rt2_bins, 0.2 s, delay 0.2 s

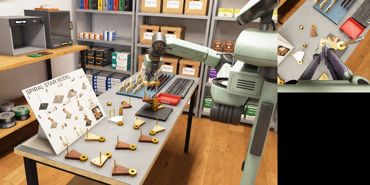R 683 -252 230, 36 -35 -87, -69 -72 0, 3. Base. Camera 130 910 604, 44 -83 -34, -88 -48 4

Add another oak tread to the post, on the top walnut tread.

0 128 128 122 128 128 128 255 128 128 128
